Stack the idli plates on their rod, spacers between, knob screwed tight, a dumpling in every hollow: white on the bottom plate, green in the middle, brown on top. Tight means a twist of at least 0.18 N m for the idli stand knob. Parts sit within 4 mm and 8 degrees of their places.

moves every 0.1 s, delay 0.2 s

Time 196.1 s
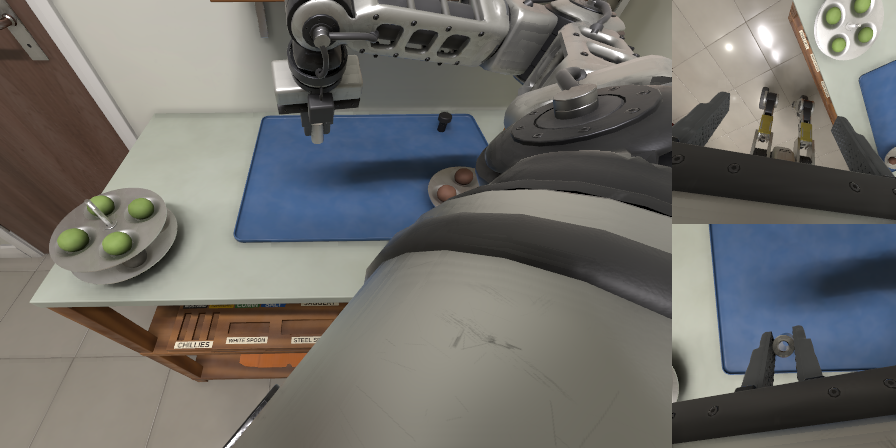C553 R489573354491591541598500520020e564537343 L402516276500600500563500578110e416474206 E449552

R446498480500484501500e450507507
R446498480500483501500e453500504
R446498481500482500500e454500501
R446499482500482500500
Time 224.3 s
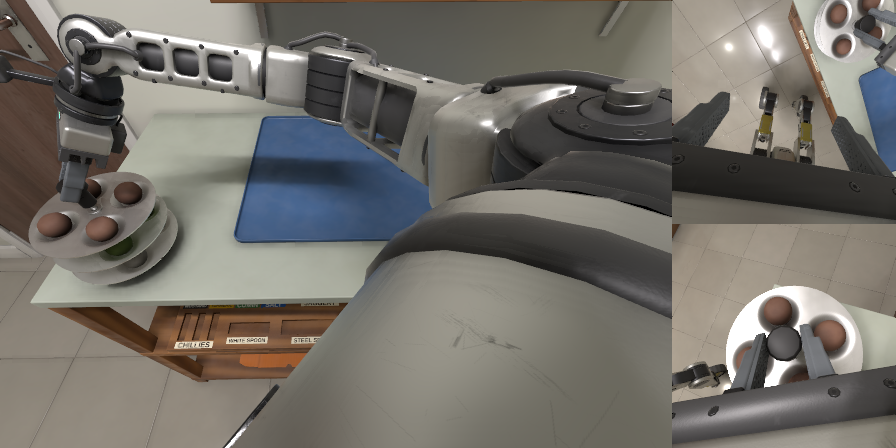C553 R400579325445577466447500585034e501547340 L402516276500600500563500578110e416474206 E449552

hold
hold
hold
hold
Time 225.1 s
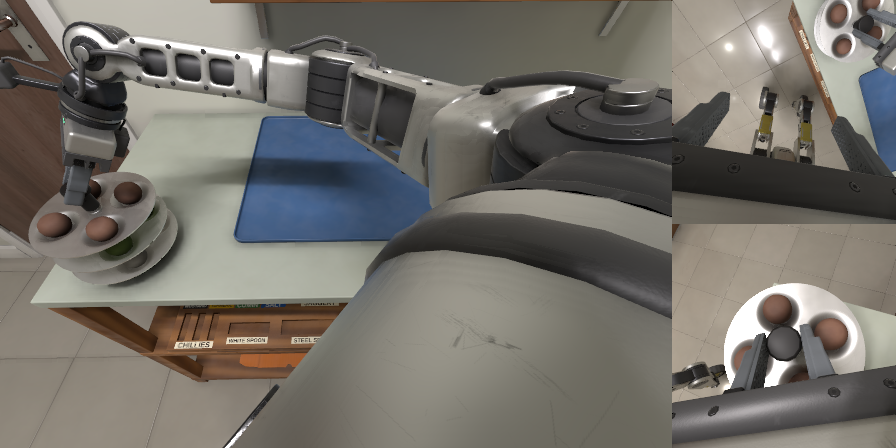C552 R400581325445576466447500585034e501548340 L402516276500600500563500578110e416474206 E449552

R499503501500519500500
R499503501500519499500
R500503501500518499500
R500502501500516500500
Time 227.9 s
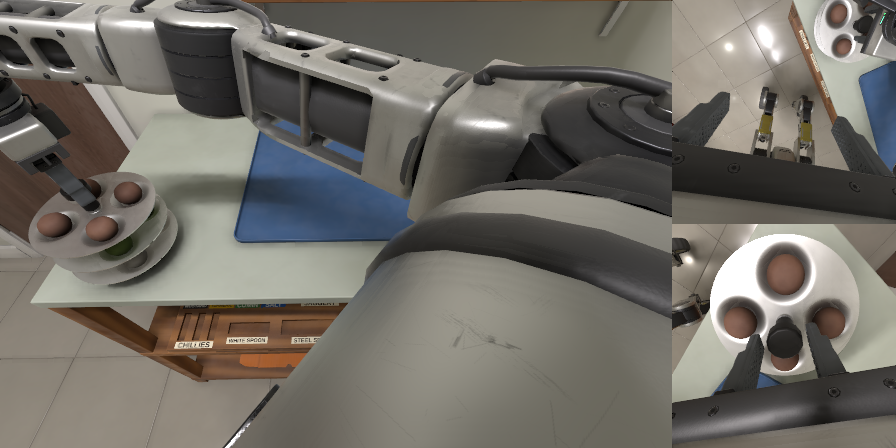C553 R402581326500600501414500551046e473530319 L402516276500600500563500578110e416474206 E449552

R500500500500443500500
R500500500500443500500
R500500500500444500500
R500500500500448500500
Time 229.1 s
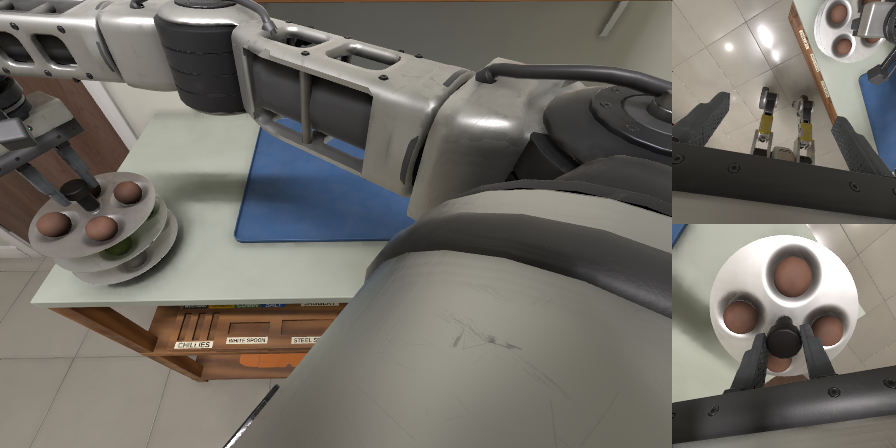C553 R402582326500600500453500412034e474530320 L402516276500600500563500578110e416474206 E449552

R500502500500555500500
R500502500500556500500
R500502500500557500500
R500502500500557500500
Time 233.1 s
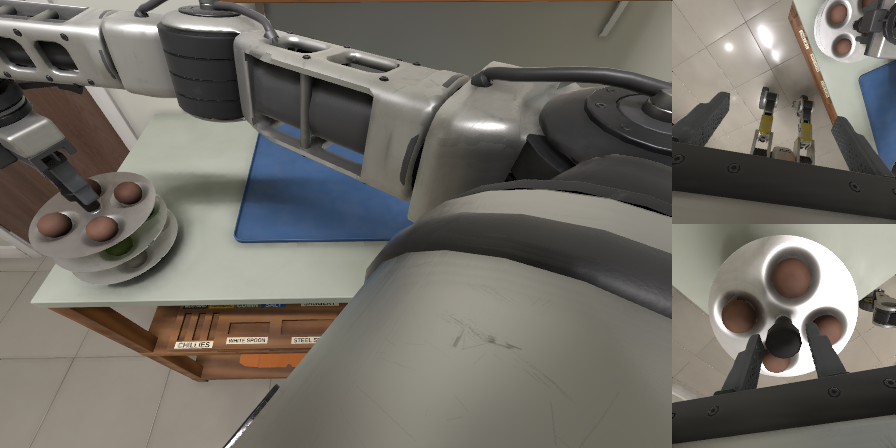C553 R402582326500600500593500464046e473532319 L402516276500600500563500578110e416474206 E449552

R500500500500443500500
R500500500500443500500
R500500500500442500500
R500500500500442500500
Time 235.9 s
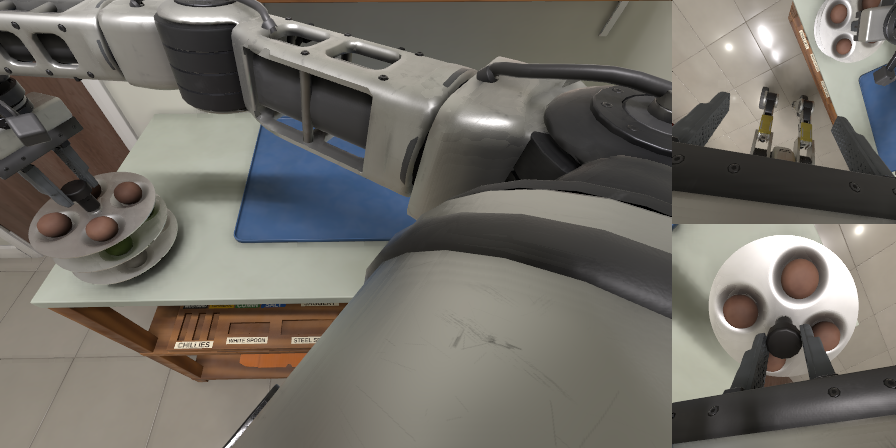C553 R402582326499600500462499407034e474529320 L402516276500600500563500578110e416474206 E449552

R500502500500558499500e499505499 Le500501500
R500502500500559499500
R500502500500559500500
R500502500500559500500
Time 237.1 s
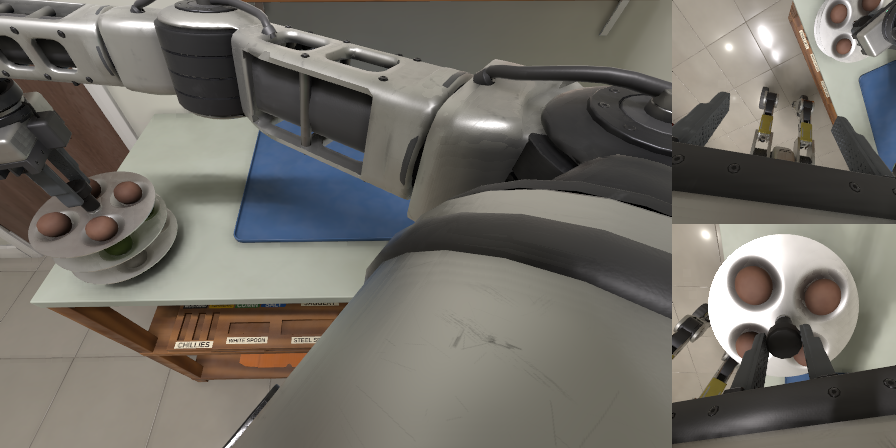C552 R402582327500600501483499598034e473531319 L402516276500600500563500578110e416474206 E449552

R500503500500559500500
R500503500500559500500
R500503500499559500500
R500503500500558500500
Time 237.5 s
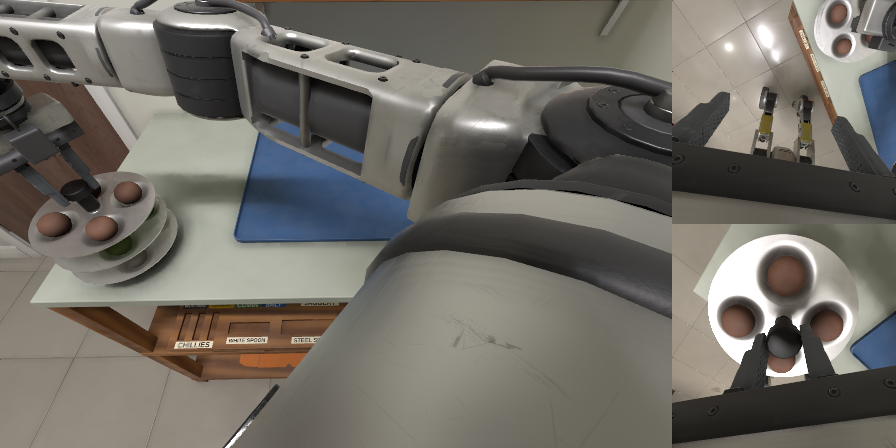C552 R401582327500600500564499576034e473531319 L402516276500600500563500578110e416474206 E449552

R500503500500558500500
R500503500500559500500
R500503500500559500500
R500503500500559500500
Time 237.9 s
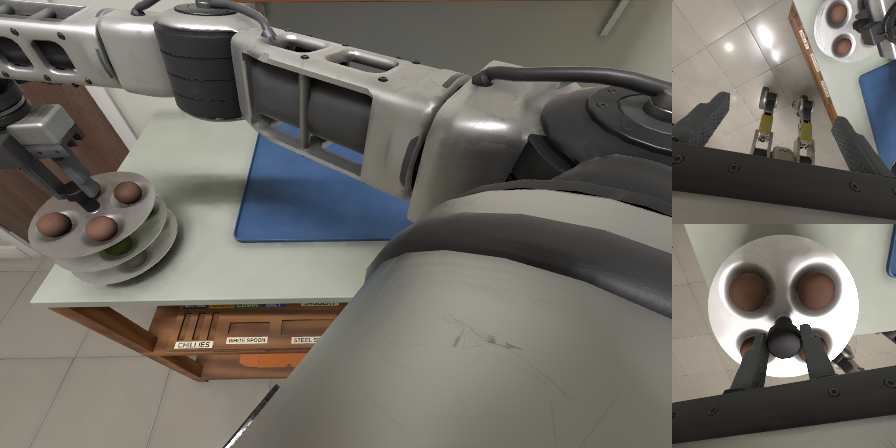C552 R401582327500600500600500500034e473531319 L402516276500600500563500578110e416474206 E449552

R500503500500559500500
R500503500500559500500
R500503500500553500500e502505501
R500503500500532500500
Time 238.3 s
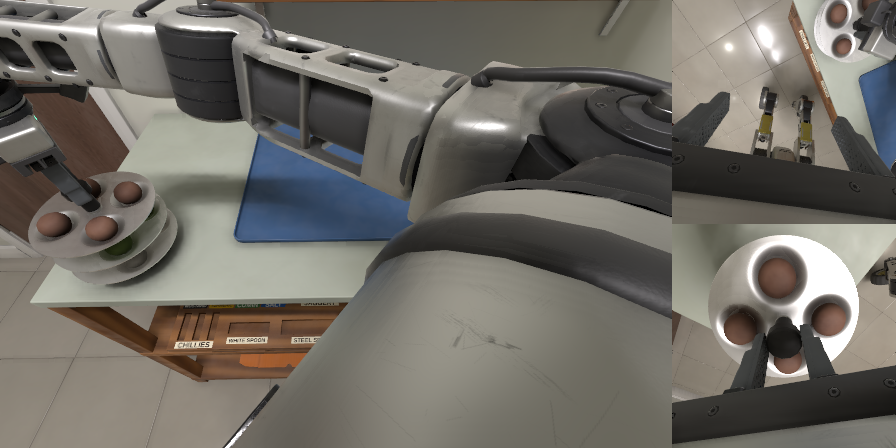C552 R401582327500600500564500423034e473531319 L402516276500600500563500578110e416474206 E449552

R500503500500511500500
hold
hold
R500503500500500500512
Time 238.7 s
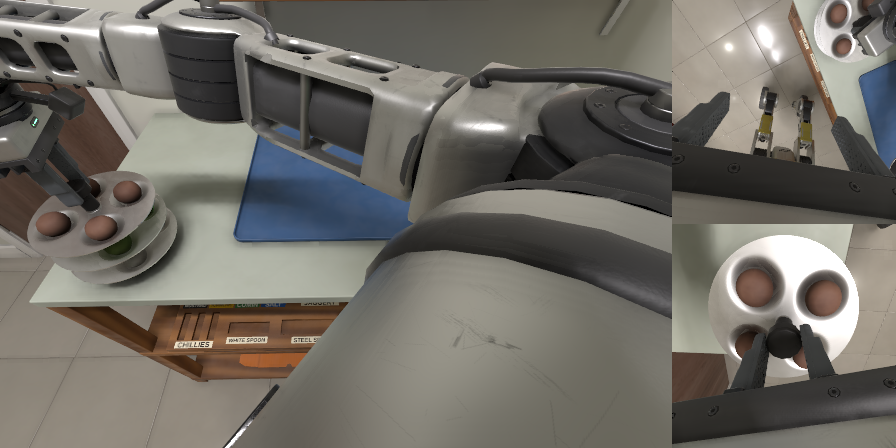C552 R401582327500600500530500404034e473532319 L402515276500600500563500578110e416474206 E449552

hold
R500501500
hold
R500499500500494500500
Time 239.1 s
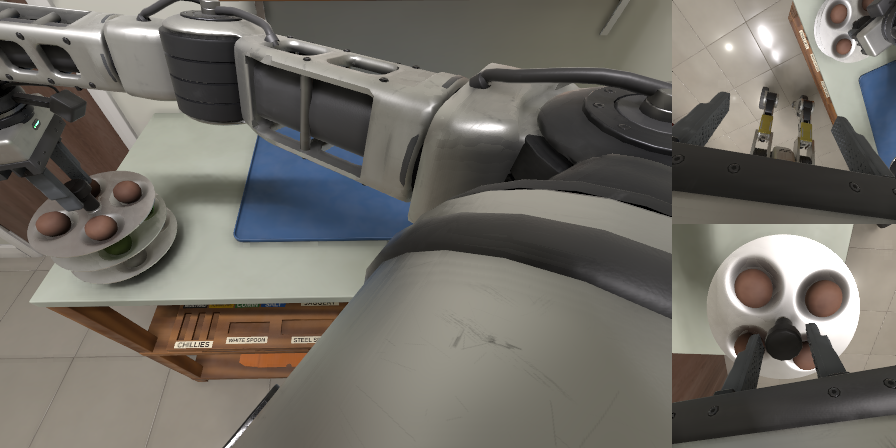C553 R402582326500600499529499404046e473532319 L402515276500600500563500578110e416474206 E449552

R500498500500474500500
R500498500500453500500
R500499500500444500500
R500499500500442500500
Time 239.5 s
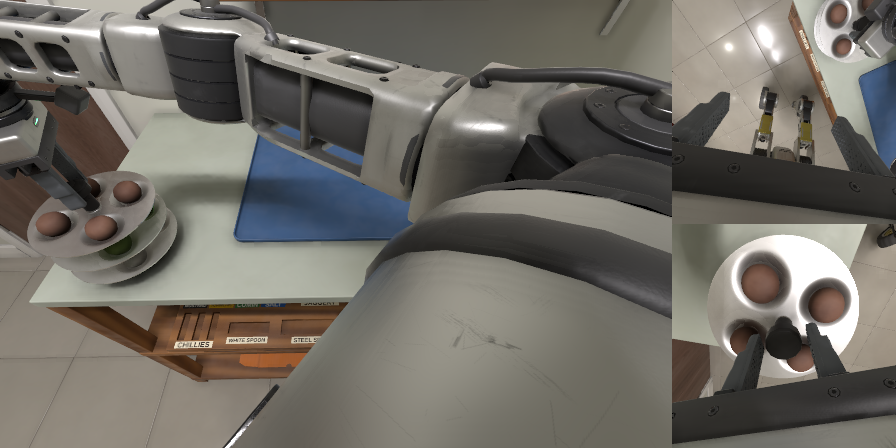C553 R402582326500600499553500415046e473532319 L402515276500600500563500578110e416474206 E449552

R500499500500442501500
R500500500500442501500
R500500500500443500500
R500500500500443500500
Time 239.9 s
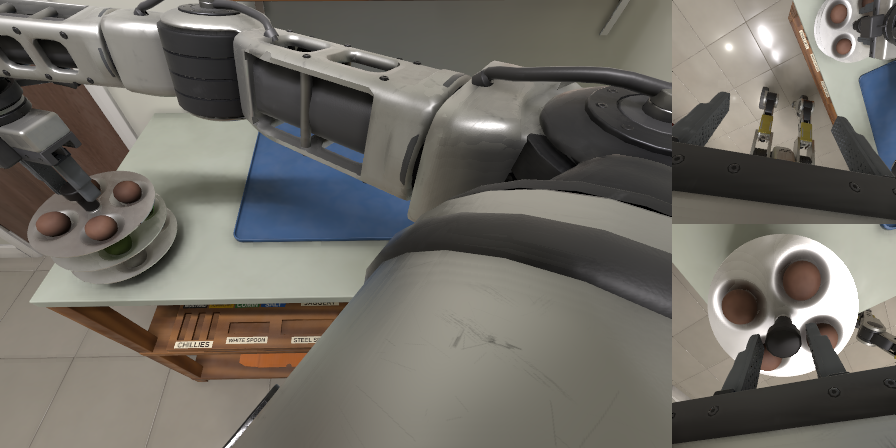C552 R402582326500600500599500485046e473531319 L402515276500600500563500578110e416474206 E449552

R500500500500442500500
R500500501500442500500
R499500500500442500500
R500500500500442500500
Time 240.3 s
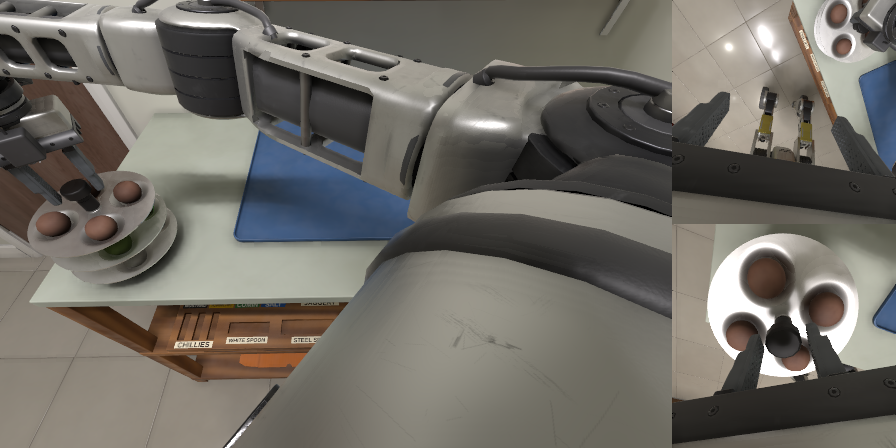C553 R402582326500600500576500565046e473531319 L402515276500600500563500578110e416474206 E449552

R500500500500442500500
R500500500500443500500
R500500500500443500500
R500500500500442500500
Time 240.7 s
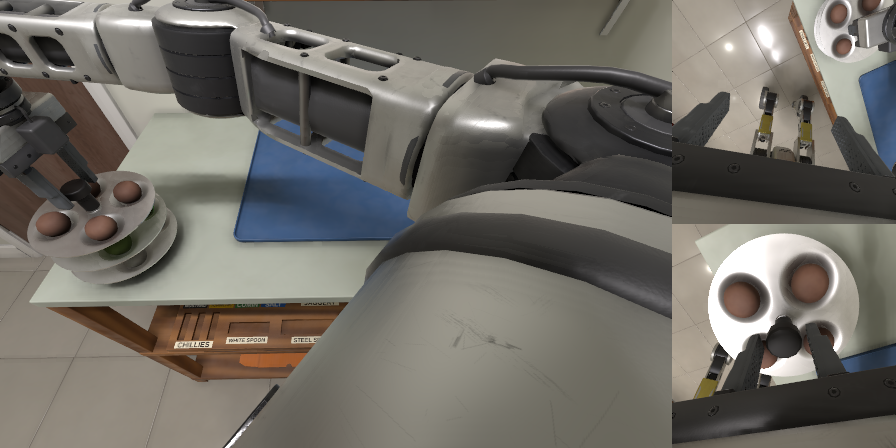C553 R402582326501600500500500600046e473530319 L402515276500600500563500578110e416474206 E449552

R500500500500442500500
R500500500500442500500
R500500500500442500500
R500500500500443500500
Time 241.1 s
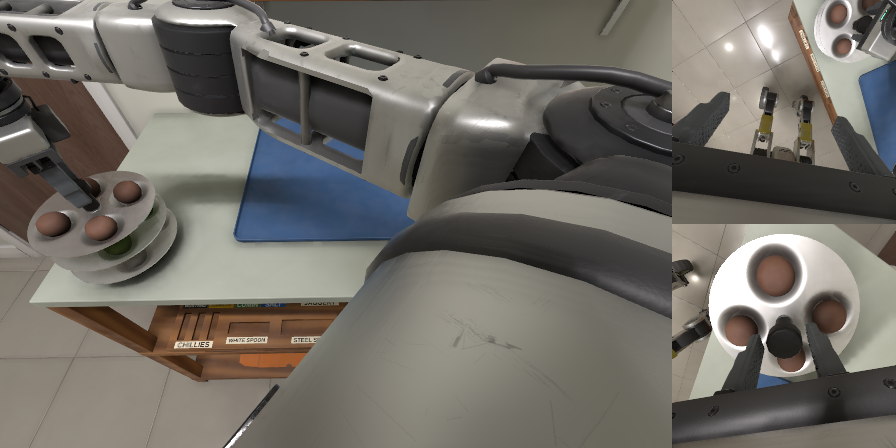C553 R402582326500600501425500566046e473530319 L402515276500600500563500578110e416474206 E449552

R500500500500443500500
R500500500500442500500
R500500500500442500500
R500500500500442500500
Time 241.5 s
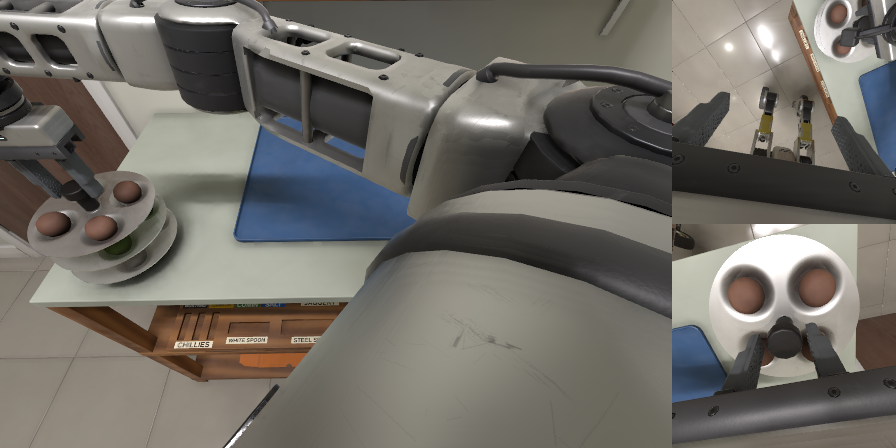C553 R402582326500600501401500486046e474530320 L402515276500600500563500578110e416474206 E449552

R500500500500442500500
R500500500500447499500
R500500500500463499500
R499500500500481500460
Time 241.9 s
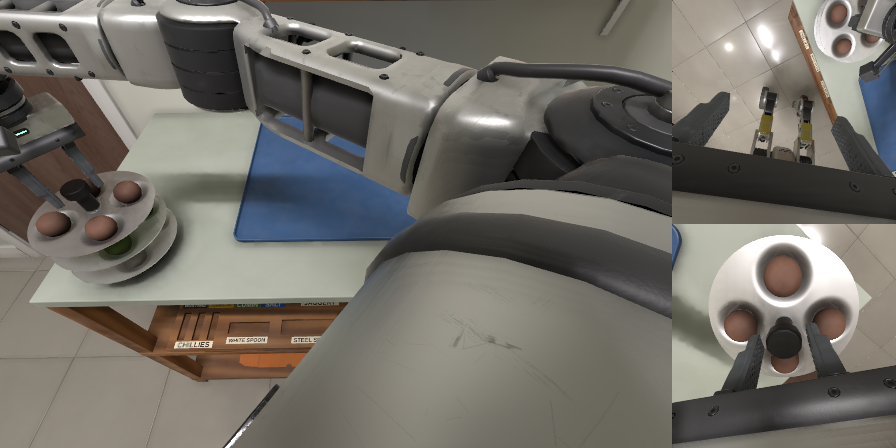C553 R402582326499600500446500416046e474529320 L402515276500600500563500578110e416474206 E449552

R500500500500493500460
R500500500500498500465
hold
R500501500500506500500
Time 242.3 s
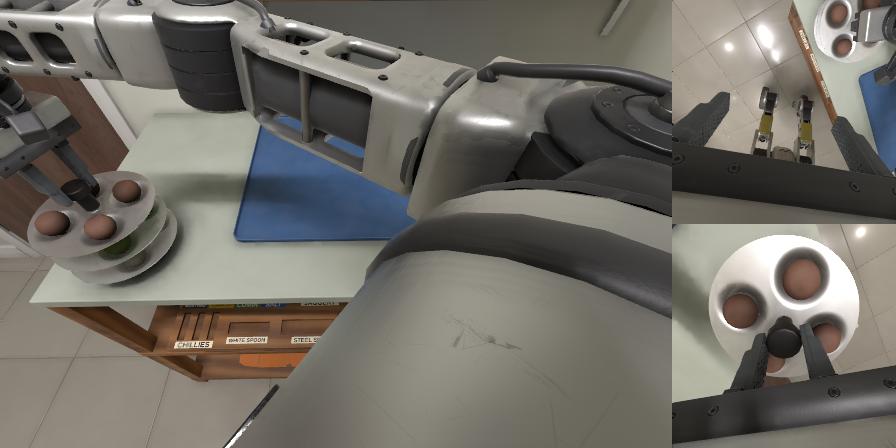C553 R402582326500600500470500405034e474529320 L402515276500600500563500578110e416474206 E449552

R500502500500527500500
R500503500500547500500
R500503500500557500500
R500503500500559500500
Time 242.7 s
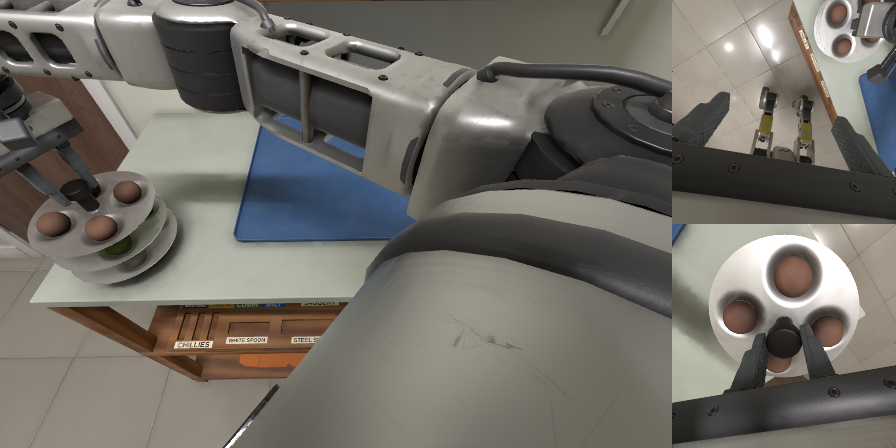C552 R401582327500600500446500416034e473529320 L402515276500600500563500578110e416474206 E449552

R500503500500559500500
R500503500500559500500
R500503500500559500500
R500503500500560500500
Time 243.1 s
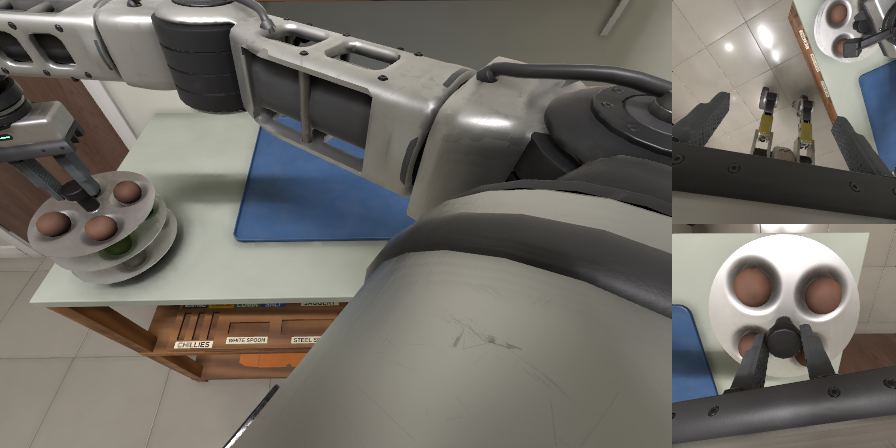C552 R401582327500600500401500486034e473529320 L402515276500600500563500578110e416474206 E449552

R500503500500560500500e500506500 Le500499500
R500503500500559500500
R500503500500559500500
R500503500500559500500
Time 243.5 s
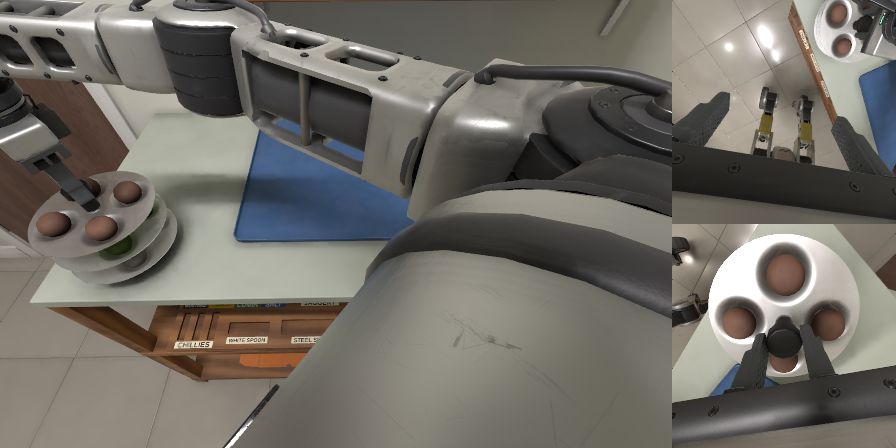C552 R401582327500600500426500567034e473530319 L402516276500600500563500578110e416475206 E449552

R500503500500559500500
R500503500500559500500
R500503500500559500500
R500503500500560500500
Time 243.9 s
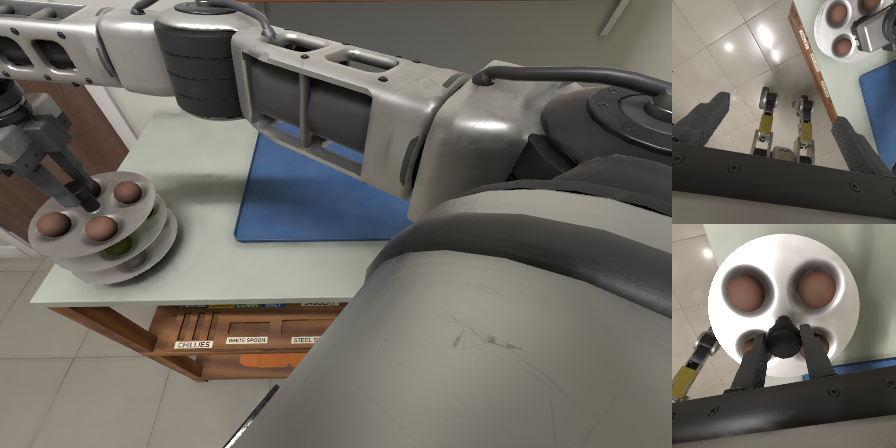C552 R401582327500600500504500600034e473531319 L402516276500600500563500578110e416474206 E449552

R500503500500560500500
R500503500500559500500
R500503500500559500500
R500503500500559500500
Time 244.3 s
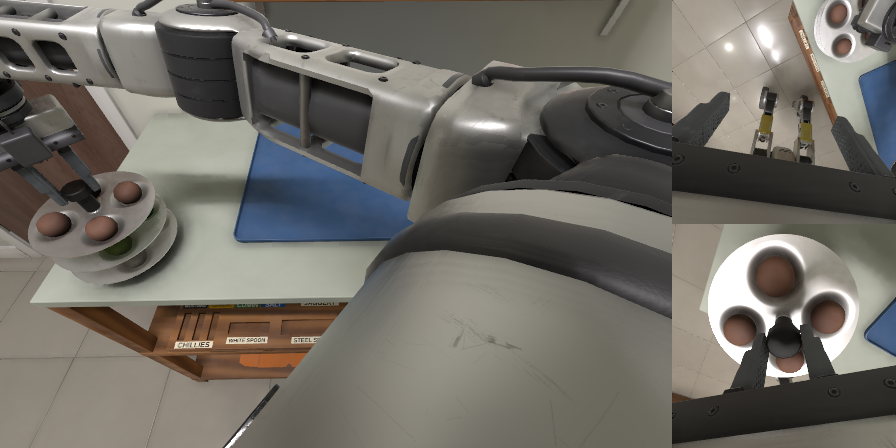C552 R401582327500600500579500561034e473531319 L402516276500600500563500578110e416474206 E449552

R500503500500559500500
R500503500500559500500
R500503500500559500500
R500503500500559500500
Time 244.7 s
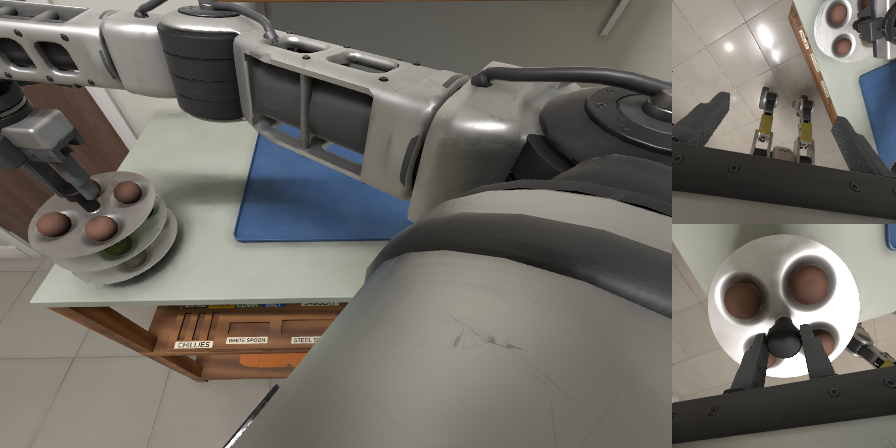C552 R401582327500600500598500479034e473532319 L402516276500600500563500578110e416474206 E449552

R500503500500560500500
R500503500500554500500
R500503500500533500500
hold
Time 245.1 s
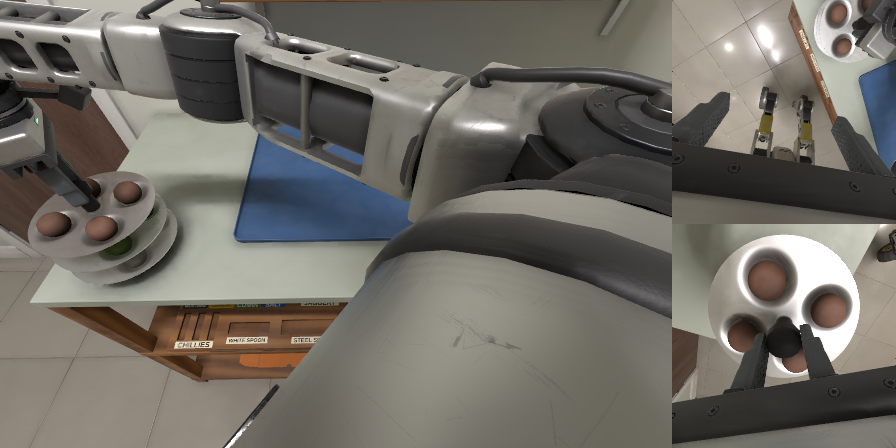C552 R401582327500600500547500412034e473532319 L402516276500600500563500578110e416474206 E449552

hold
R500503500500500500512
hold
hold
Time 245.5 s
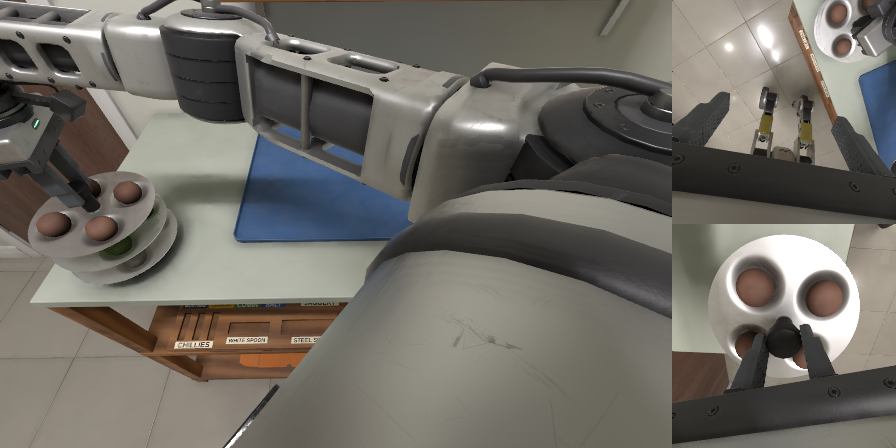C552 R401582327500600500530500405034e473532319 L402516276500600500563500578110e416474206 E449552

R500499500500485500500
R500498500500462500500
R500498500500447500500
R500499500500443500500
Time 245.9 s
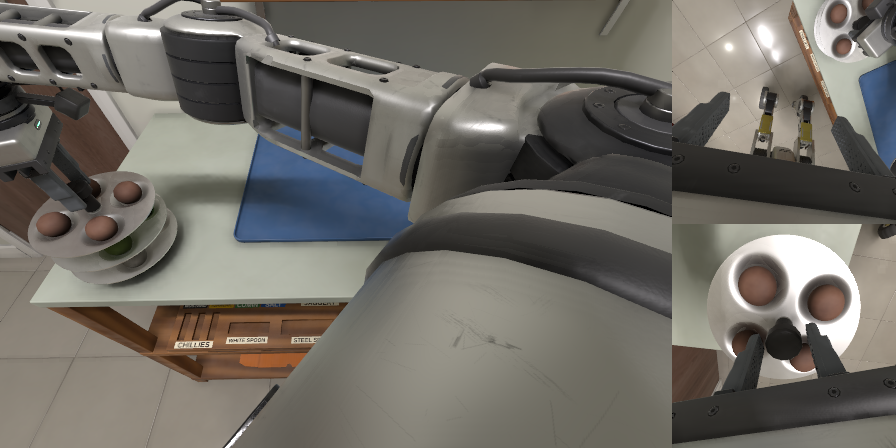C553 R402583326500600500545500411046e473532319 L402516276500600500563500578110e416474206 E449552

R500499500500443500500
R500500500500443500500
R500500500500442500500
R500500500500442500500
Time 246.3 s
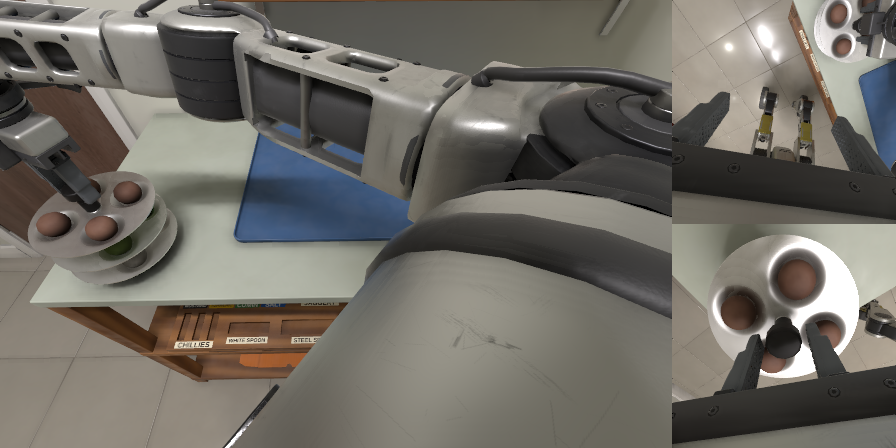C553 R402582326500600500597500474046e473532319 L402516276500600500563500578110e416474206 E449552

R500500500500442500500
R500500500500442500500
R500500500500442500500
R500500500500443500500
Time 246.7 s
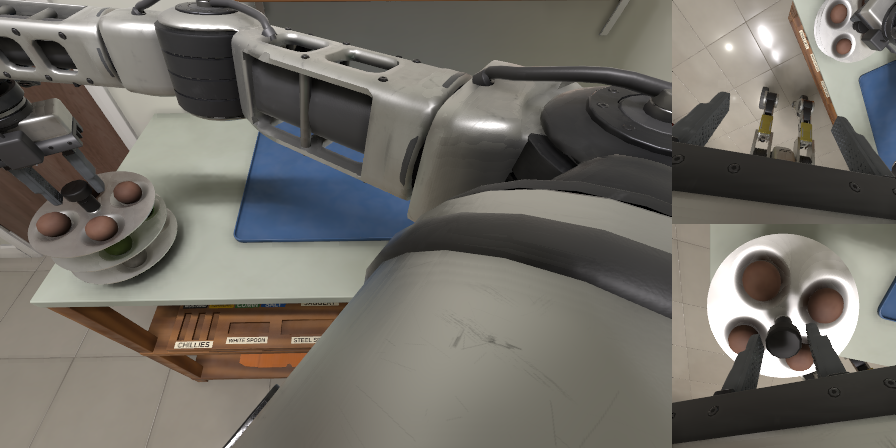C553 R402582326500600500583500556046e473531319 L402516276500600500563500578110e416474206 E449552

R500500500500443500500
R500500500500442500500
R500500500500442500500
R500500500500442500500
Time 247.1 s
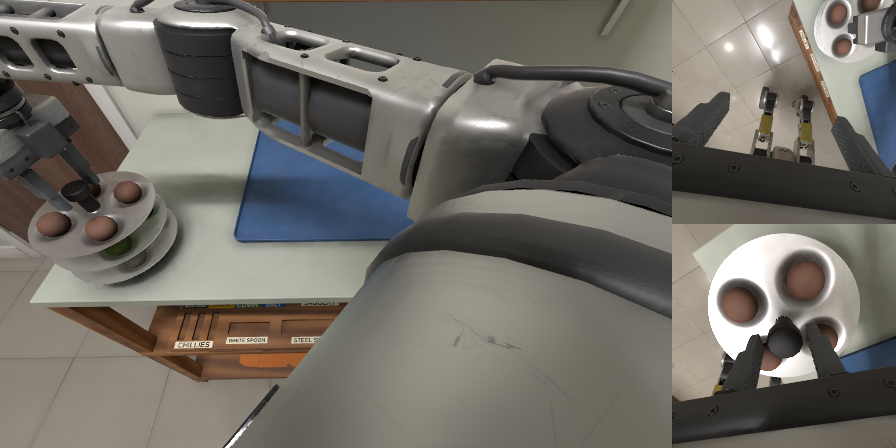C553 R402582326500600500511500599046e473530319 L402516276500600500563500578110e416474206 E449552

R500500500500442500500
R500500500500443500500
R500500500500443500500
R500500500500442500500
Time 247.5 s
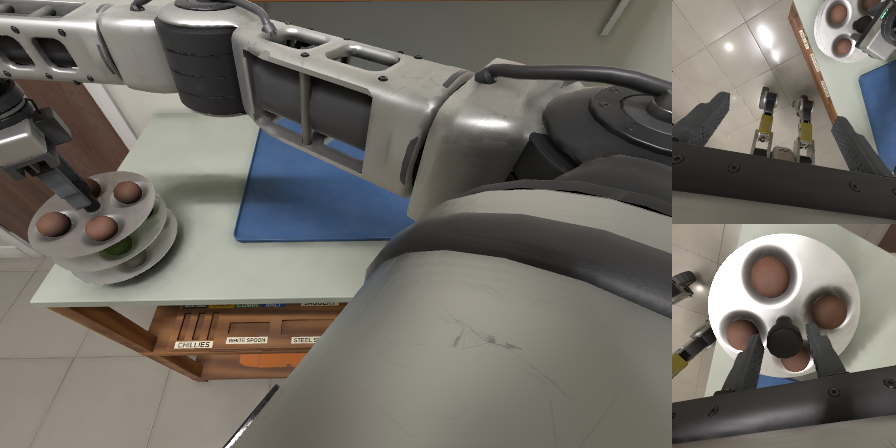C553 R402582326500600501432499573046e473530320 L402516276500600500563500578110e416474206 E449552

R500500500500442500500
R500500500500442500500
R500500500500442500500
R500500500500442500500
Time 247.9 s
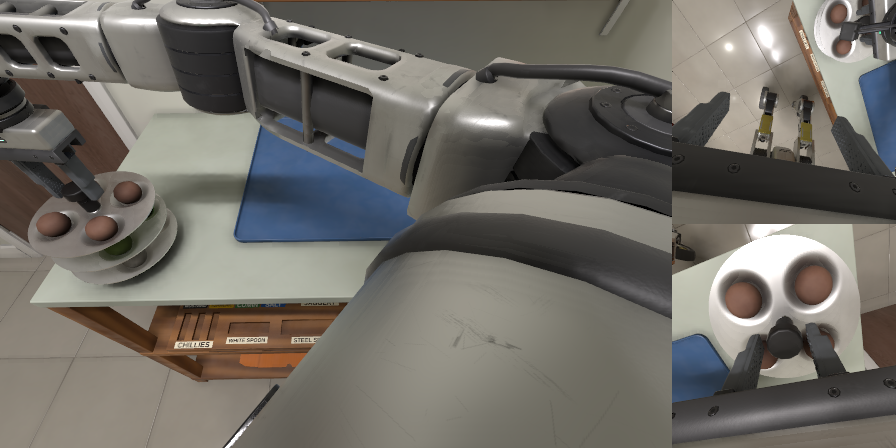C553 R402582326499600500400499496046e474530320 L402516276500600500563500578110e416474206 E449552

R500500500500443500500
R500500500500443500500
R500500500500454499500
R500500500500472499460
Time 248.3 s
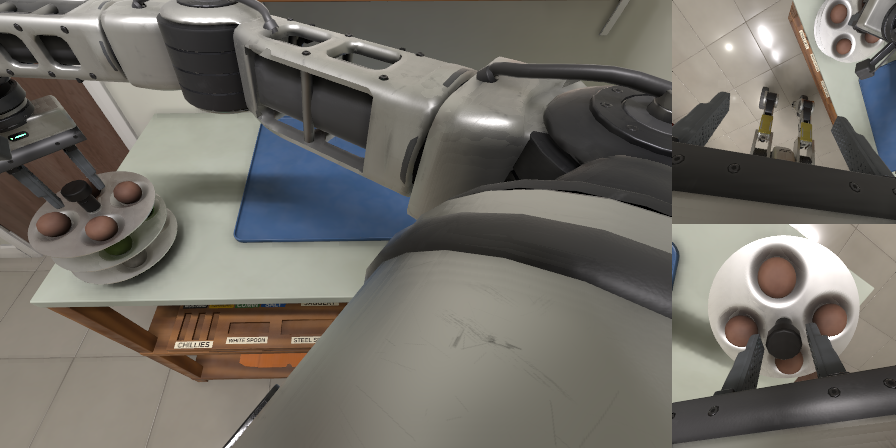C553 R402582326499600500437499422046e474530320 L402516276500600500563500578110e416474206 E449552

R499500500500487500460
R500500500500496500462
hold
hold
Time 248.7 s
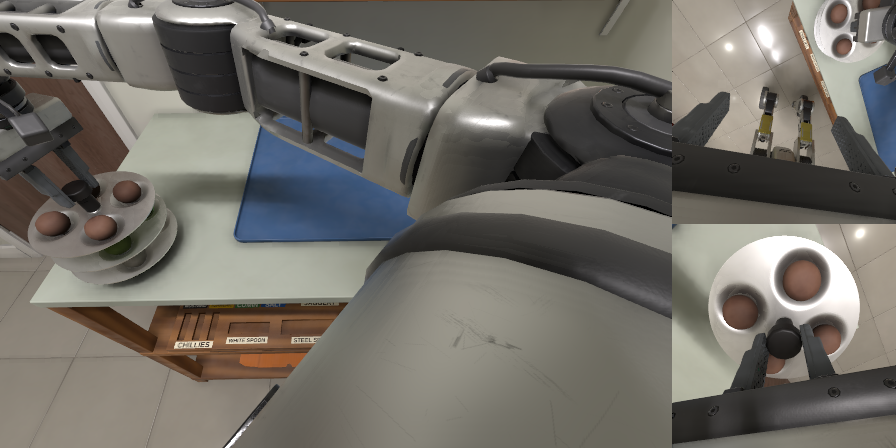C553 R402582326500600500470500405034e473529320 L402516276500600500563500578110e416474206 E449552

R499501500500516500500
R499502500500539500500
R500502500500554500500
R500503500501558500500
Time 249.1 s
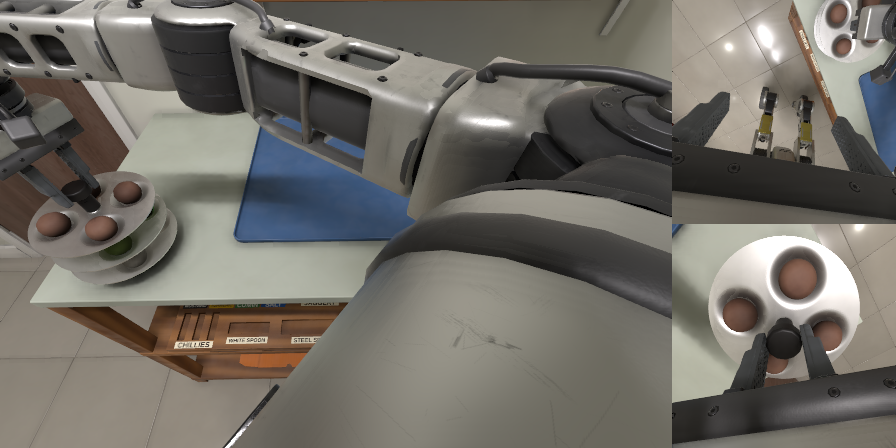C552 R402582326500600500455500411034e473529320 L402516276500600500563500578110e416474206 E449552

R500503500501559500500
R500503500500560500500
R500503500500560500500e499505499
R500503500500559500500
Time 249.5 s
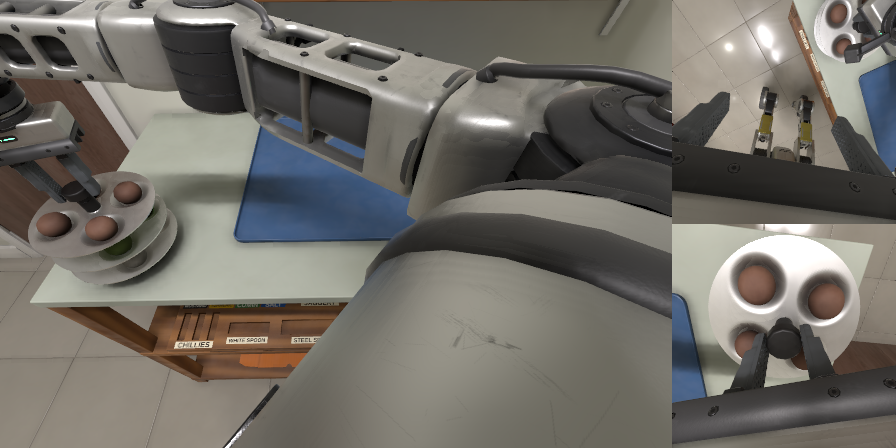C552 R401582326500600500403500475034e473530320 L402516276500600500563500578110e416474206 E449552

R500503500500559500500
R500503500500559500500
R500503500500559500500
R501503500500560500500
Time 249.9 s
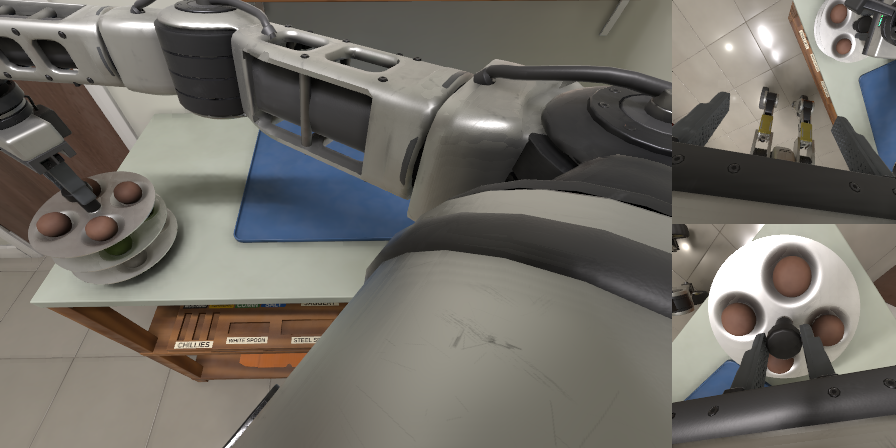C552 R401582326500600500419500558034e473531320 L402516276500600500563500578110e416474206 E449552

R501503500500560500500
R501503500500559500500
R501503500500559500500
R501503500500560500500
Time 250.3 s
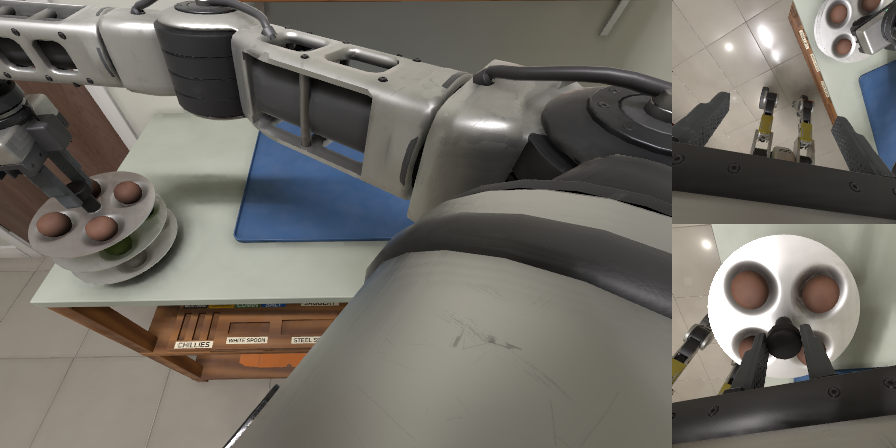C553 R401582326500600500493500600034e473531319 L402516276500600500563500578110e416474206 E449552

R501503500500560499500
R501503499499559499500
R501503499499559500500
R501503499500559500500
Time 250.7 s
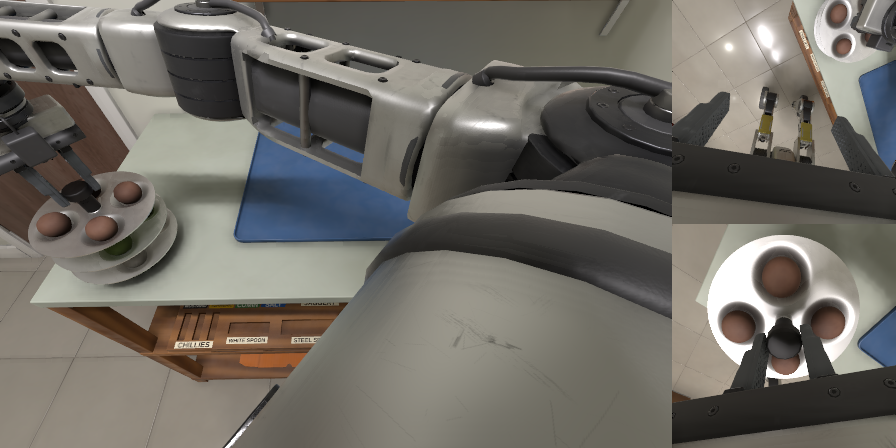C552 R401582327500600500572500569034e473531319 L402516276500600500563500578110e416474206 E449552

R500503499500559500500
R500503499499559500500
R500503499499560500500
R500503499500560500500e501507500
